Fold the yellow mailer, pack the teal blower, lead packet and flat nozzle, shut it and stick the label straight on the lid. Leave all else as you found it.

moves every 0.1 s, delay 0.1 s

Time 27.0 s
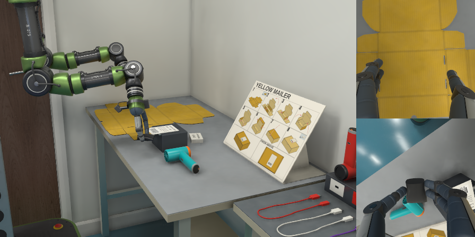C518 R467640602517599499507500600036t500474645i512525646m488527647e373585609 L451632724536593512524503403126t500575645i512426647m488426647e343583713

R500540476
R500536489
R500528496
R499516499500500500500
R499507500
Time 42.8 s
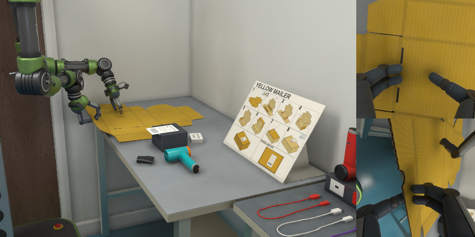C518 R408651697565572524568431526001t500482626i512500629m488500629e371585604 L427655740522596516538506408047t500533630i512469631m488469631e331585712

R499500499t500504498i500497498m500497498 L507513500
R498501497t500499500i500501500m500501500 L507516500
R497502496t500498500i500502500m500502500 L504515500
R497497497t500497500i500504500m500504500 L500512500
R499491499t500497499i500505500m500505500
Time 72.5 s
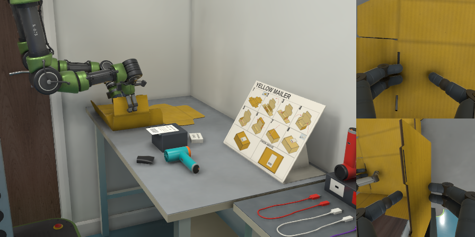C518 R444634690499596528542525413046t500468630i512530630m488531631e379585614 L430658740523596514537504407046t500532629i512469631m488469630e334585713

R489498525502500501500i500501501
R492500517
Rm500498499
Ri500501500
hold
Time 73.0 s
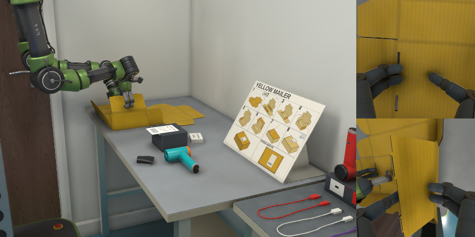C518 R440633698498596529542527413046t500468630i512531631m488532631e380585615 L430658740523596514537504407046t500532629i512469631m488469630e334585713

hold
R508500491t500505500i500495500m500499500
R517500482m500500501
R529501474499500502500t500505500i500495500m500501501
R535503471499500504500t500505500i500501500m500501500
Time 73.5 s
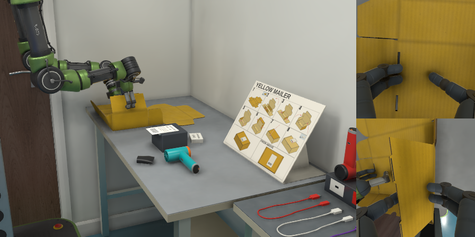C518 R445633694498596529541527413040t500472630i512527631m488531631e381585615 L430658740523596514538504407046t500533629i512469631m488469630e334585713

R539507471498500505500t500505500
R539509473497500505500t500505500
R536510479497500505500t500505500
R532509484497500505500t500505500
R523507488t500505500
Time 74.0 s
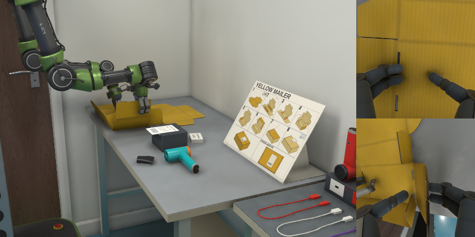C518 R461636683491596526539528412033t500480630i512529631m488532630e394582619 L430658740523596514537504407046t500533629i512469631m488469630e334585713

R516505491t500505500 L496510498
R508503493t500505500 L497504499503499502500
R504502495t500505500 L497496499503497502500
R502501496t500505500 L498490499502496502500
R501501496t500505500 L500485499502496501500
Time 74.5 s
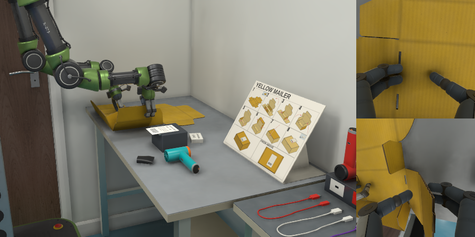C518 R465638680489596525539527412026t500487630i512529631m488532630e398581619 L430657740521597515540505408053t500539633i512469631m488469630e333585713

R500500496t500505500 L500486500t500499500
R500500496t500505500 Lt500493497
R501500491t500501499i500498499m500499500 Lt500492497
R504500485t500505496i500494498m500494499 Lt500494497
R506500478t500502500i500495500m500495500
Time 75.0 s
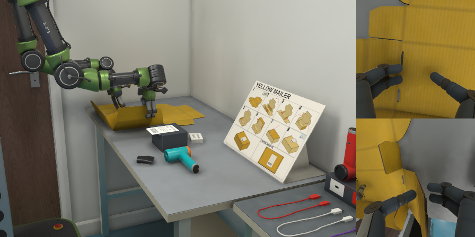C518 R466638677489596525539527412018t500493628i512527630m488530630e398581618 L430654740521596517542507409048t500534630i512469631m488469630e333585712

R507500474i500496500m500495500
R508500470i500496501m500496501
R508499468i500495501m500495501
R509499468m500495500
R508499469i500495500m500495500
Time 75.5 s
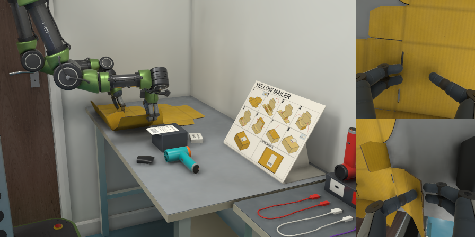C518 R470638665489596526539528412010t500494630i512520631m488523631e399581615 L430654740521596517542507409047t500533630i512469631m488469630e333585712

R507500473i500494500m500495500
R506500477m500495500
R504500486i500495500m500495500
Ri500494500m500495500
R499500498i500494500m500495500
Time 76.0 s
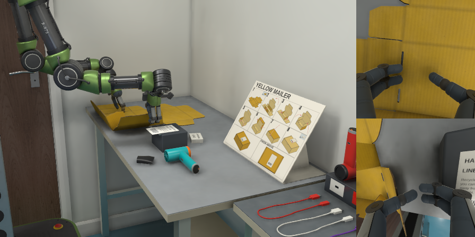C518 R472638656489596525539528412002t500495629i512513631m488516631e400581613 L430654740521596517542507409047t500533630i512469631m488469630e333585712

Ri500494500m500495500
Ri500494500m500495500
Ri500495500m500495500
Rm500495500
R498499500i500498499m500495500
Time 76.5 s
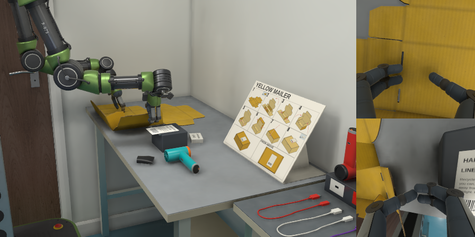C518 R472638656489596525539527412000t500495630i512505631m488508631e400581613 L430654740521596517542507409047t500533630i512469631m488469630e333585712

Rt500504498i500497498m500498498
Rt500508495i500493496m500496497
Rt500510492i500491494m500494495
Rt500506496i500494497m500496498
Rt500501499i500498499m500499500
Rt500498501i500499500m500502501
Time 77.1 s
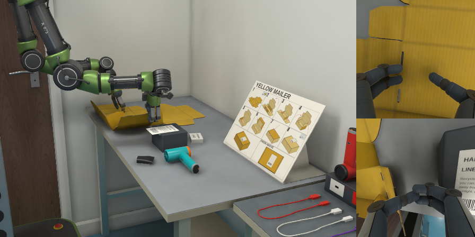C518 R472638656489596525539527412000t500496628i512504630m488506630e400581613 L430654740521596517542507409047t500533630i512469631m488469630e333585712

Rt500498501i500501500
R499499500i500500499m500501500
R499498500501500501500i500500499 L501499502501503500500
R496494500506500503500t500492501i500507501m500507501 L504498513504512501500
R494490501511500505500t500484501i500517501m500514501 L509497525507523501500
R491487502516500507500t500476501i500520501m500518501 L512495534510531502500
R490487503517500507500t500480500i500518500m500519500 L512495537511534502500
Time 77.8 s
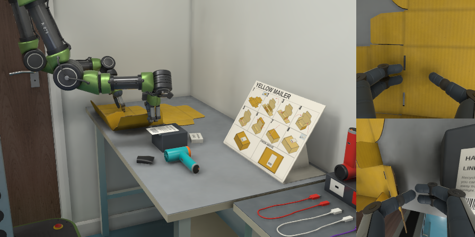C518 R471636657486593533538536415012t500485629i512514631m488515631e400581612 L432653745523596518526512404047t500533630i512469631m488469630e339584716

R488489505514500506500t500486500i500514500 L512495537511534503500
R486493506509500504500t500494500 L512495537511534503500
R484498509 L512494537511534503500
R484503511 L512494537511534503500
R484509512 L512495537511535503500
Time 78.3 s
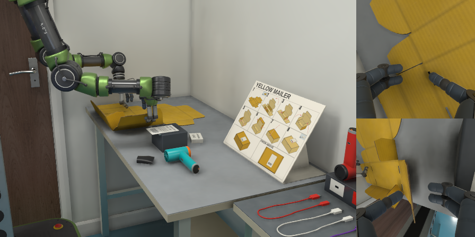C518 R466633660480586547535551421046t500468630i512531631m488531631e397582611 L438651762530593520476528407047t500533630i512469631m488469630e352579725

R485512513499500499500 L512495537512535503500
R484511516497500498500 L512495537512534502500
R481506522495500498500 L512496536511533502500
R477497529493500497500 L509503534510530502500
R475489534491500495500 L506510530508524502500
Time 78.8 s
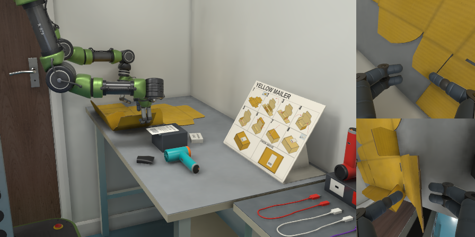C518 R459637667481588543536547419046t500468630i512531631m488531631e391583613 L443650777537591519434540436047t500533630i512469631m488469630e364573734

R475484537491500492500 L502518520505515501500
R477480537492500490500 L501520508503507501500
R481474533493501487500 L503515493
R484468526493501484500 L507506482
R489465518492502482500 L510501474
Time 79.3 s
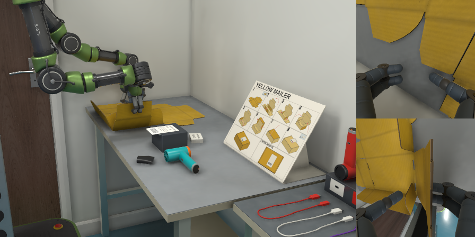C518 R450630682494595531541531414046t500468630i512532631m488531631e381585613 L445656783538591518423542451046t500532629i512469631m488469630e369569737

R492466513491503481500 L511501471
R493475511490504481500 L512501471
R493485512488504482500 L512500471t500502501
R492495513487505483500 L512500471
R493499513488505484500 L511500471t500503502
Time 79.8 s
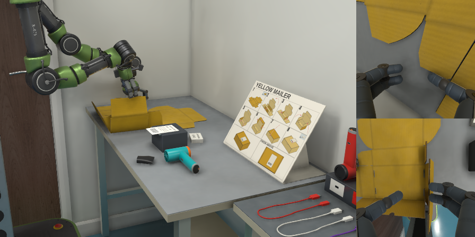C518 R447619688521596515542505409046t500468630i512532631m488532630e375585612 L450657772538591518423542451044t500531629i512469631m488469630e370570732

R495500508492503489500 L511500471t500504502
L510499474
R499500500 L504493486
L499488498
L496489504t500503501
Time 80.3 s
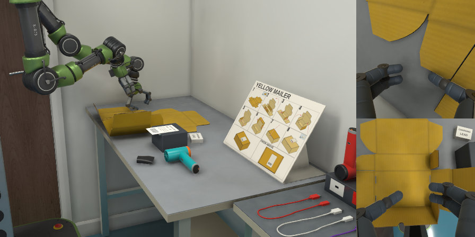C518 R446619690533594506538492408046t500468630i512532631m488532630e374585612 L454656763538591518423542451047t500533630i512469631m488469630e371570729

L497493504t500500499
Lt500498499
L499498500
hold
hold
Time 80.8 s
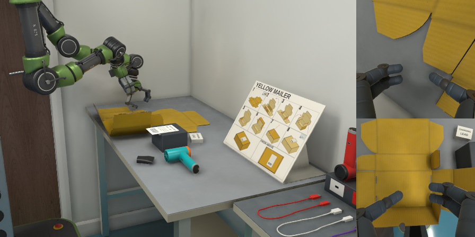C518 R446619690533594506538492408046t500468630i512532631m488532630e374585612 L453653764538591518423542451047t500533630i512469631m488469630e370571729

R495519502500502501500 L482491492498497499500
R491540505500503502500 L464482485497494499500
R486557507499504503500 L448475479495492498500
R485560507499504503500 L444472477495492498500
R486560507500505503500 L443473477495492499500
